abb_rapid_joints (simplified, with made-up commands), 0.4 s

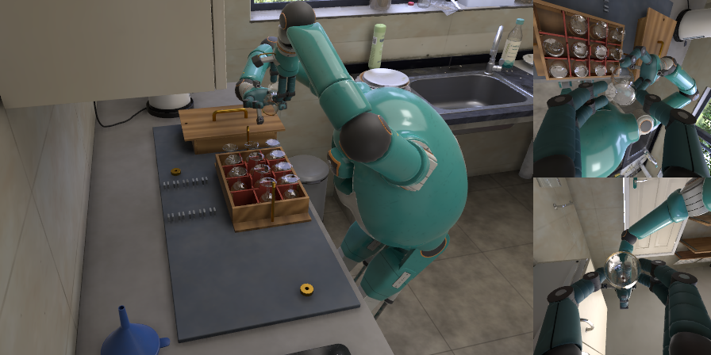R joints 96 90 -67 133 44 35 -35, 364 -30 272, -8 96 25, -100 -8 0, 39, tips 0 -28 145, 12 28 147, -12 28 146. L joints 147 66 -65 99 -43 86 -4, 360 17 342, 3 -51 -86, 8 -86 51, 38, tips 0 28 145, 12 -28 147, -12 -27 146. Torso joints 400. Base. Camera 658 1084 828, -21 -80 -57, -97 24 2
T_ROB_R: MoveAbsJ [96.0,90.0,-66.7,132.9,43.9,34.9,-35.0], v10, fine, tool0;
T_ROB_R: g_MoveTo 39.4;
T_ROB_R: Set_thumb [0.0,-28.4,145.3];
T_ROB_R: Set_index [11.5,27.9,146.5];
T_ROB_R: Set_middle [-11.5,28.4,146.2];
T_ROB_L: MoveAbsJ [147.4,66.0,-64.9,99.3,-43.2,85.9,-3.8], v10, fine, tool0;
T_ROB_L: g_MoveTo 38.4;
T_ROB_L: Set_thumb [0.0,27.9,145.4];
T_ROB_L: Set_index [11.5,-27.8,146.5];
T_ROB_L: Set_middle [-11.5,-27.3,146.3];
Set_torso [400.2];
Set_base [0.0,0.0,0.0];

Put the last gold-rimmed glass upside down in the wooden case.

T_ROB_R: MoveAbsJ [96.0,90.0,-66.7,132.9,44.0,35.0,-35.0], v10, fine, tool0;
T_ROB_R: g_MoveTo 47.5;
T_ROB_R: Set_thumb [0.0,-33.1,145.0];
T_ROB_R: Set_index [11.5,32.5,146.6];
T_ROB_R: Set_middle [-11.5,32.9,146.4];
T_ROB_L: g_MoveTo 23.4;
T_ROB_L: Set_thumb [0.0,23.4,144.6];
T_ROB_L: Set_index [11.5,-24.1,145.8];
T_ROB_L: Set_middle [-11.5,-24.4,145.7];
Set_base [0.1,0.0,0.0];
